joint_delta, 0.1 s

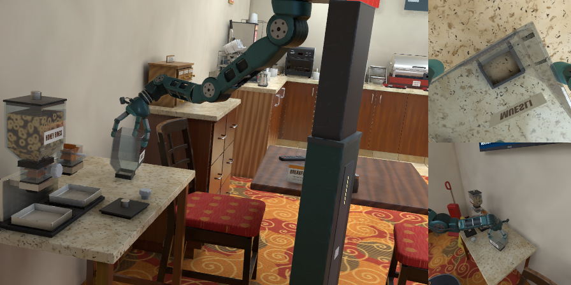R joints 8 43 51 46 -70 106, 679 6 165, 19 10 -98, -53 -83 -19, 121, tips 0 -71 153, 56 32 154, -62 36 153. Torso joints 723. Base. Camera -478 1449 585, 46 -86 -22, -87 -49 8

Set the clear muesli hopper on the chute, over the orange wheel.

R499500506497497506485t500518502i482490501m523484502 B500500500
